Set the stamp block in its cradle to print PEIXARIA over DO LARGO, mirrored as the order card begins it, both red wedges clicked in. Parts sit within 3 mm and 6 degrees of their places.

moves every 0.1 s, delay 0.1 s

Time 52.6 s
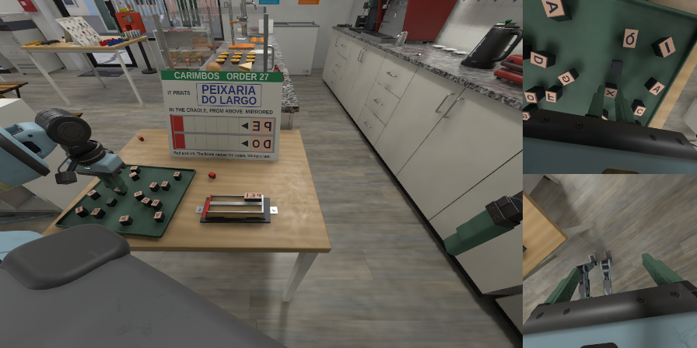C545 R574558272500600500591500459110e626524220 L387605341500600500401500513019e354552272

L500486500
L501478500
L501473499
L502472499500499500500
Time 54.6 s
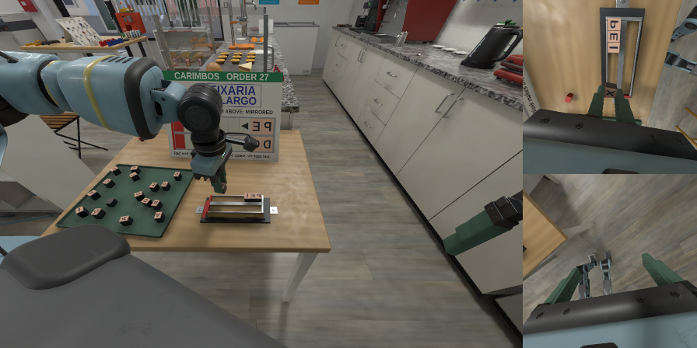C545 R574558272500600500591500459110e625524220 L474589331499600500487500401019e400517320

L522503497500488499500
L511506499500494499500
L504511500
L501514500
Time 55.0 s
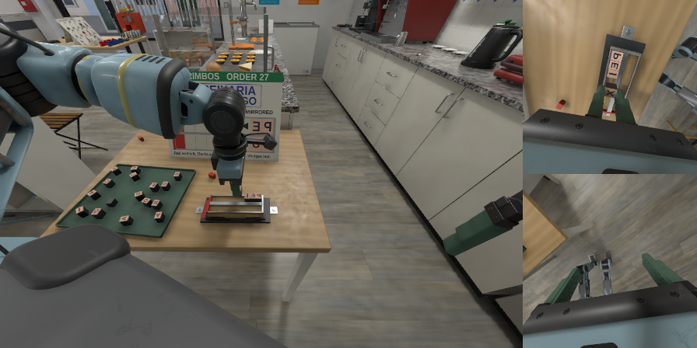C545 R574558273500600500591500459110e626524220 L480592330500600500499500400019e407517322

L500512500
L500507500
L500503500
hold
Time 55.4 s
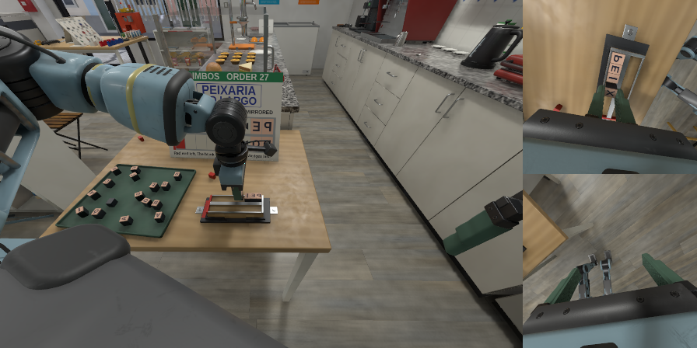C545 R574558273500600500591500459110e626524220 L480596330500600500499500400019e407518323

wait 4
L501501501
L501502501
L501504500
L501505500
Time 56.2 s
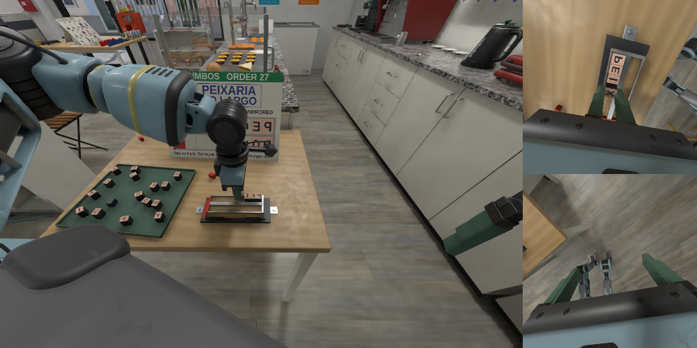C545 R574558273500600500591500459110e626524220 L481596330500600500499500400019e408518323

L502505500
L502505500
L501505500
L501503500
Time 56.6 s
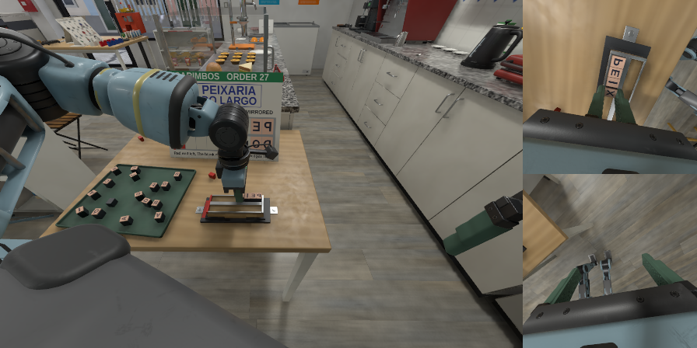C545 R574558273500600500591500459110e626524220 L481598330500600500499500400019e409519324

hold
L500500500
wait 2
L500500500500500500510
L500500500500500500506
hold
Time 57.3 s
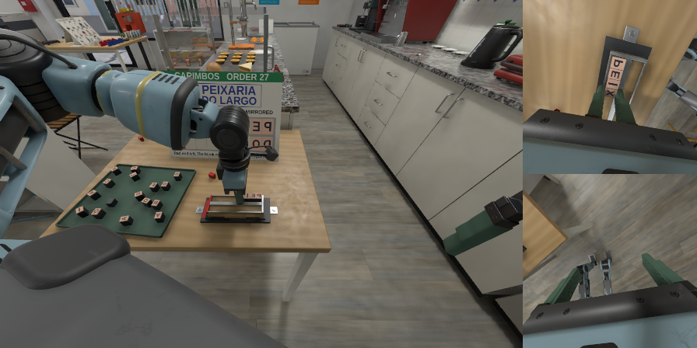C545 R574558273500600500591500459110e626524220 L481599330500600500499500400019e409519324

hold
hold
hold
L500498500e498502500
L500495500e498503500
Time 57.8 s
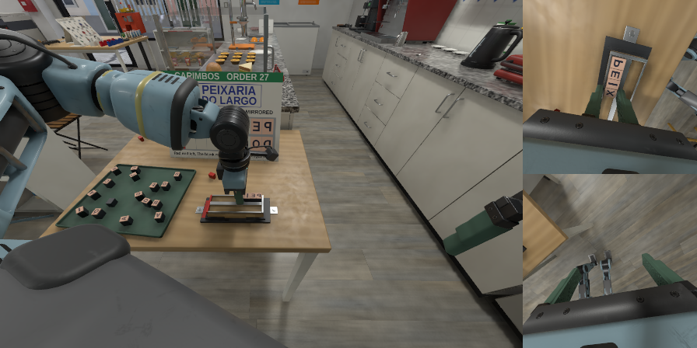C545 R574558273500600500591500459110e626524220 L481599330500600500499500400025e409519324

L500491500e498499499
L500486500
L498486500500498500500
L494492499500495500500
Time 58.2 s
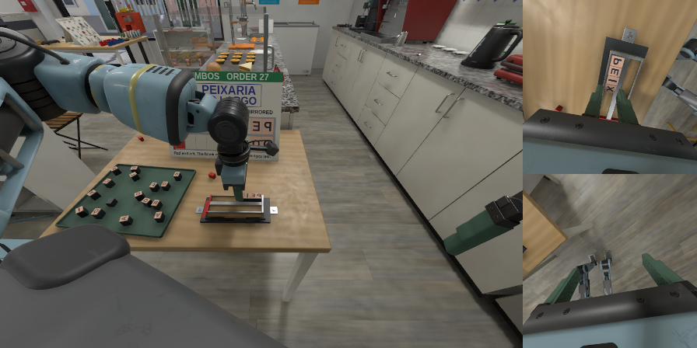C545 R574558272500600500591500459110e626524220 L481594330500600500500500400025e408518323

L483497496500489500500
L469499494500480500500
L454500491500469500505
L441500488500461500500
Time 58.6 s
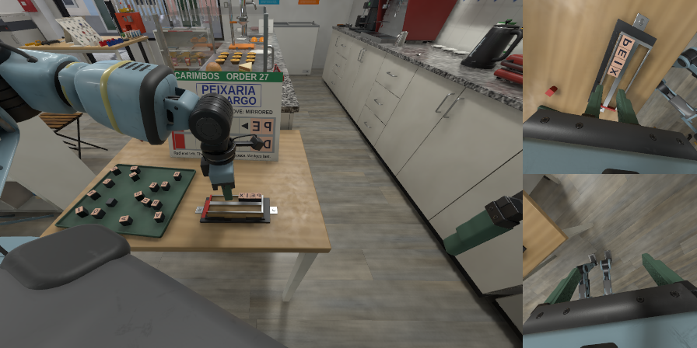C545 R574558272500600500591500459110e625524219 L472593328500600500522500402025e401518320

L433500487500456500500e434524461
L431500486500453500500e432537452
L430501486500452500500
L432500486500453500500
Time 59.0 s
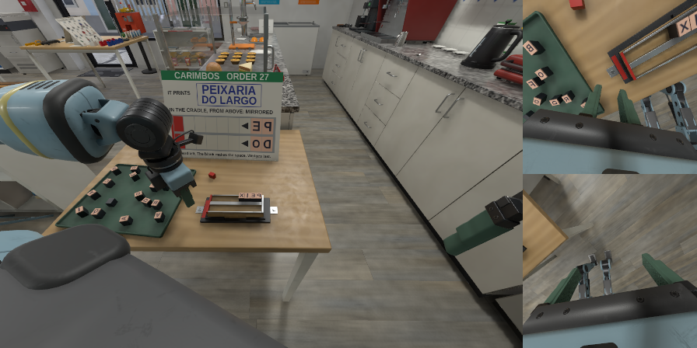C545 R574558272500600500591500459110e626524219 L440593322501600500582500443030e367532297

L434500487500455500500
L435500487500457501500
L443501488499462501500e484547444
L455501491499470501500e492529458
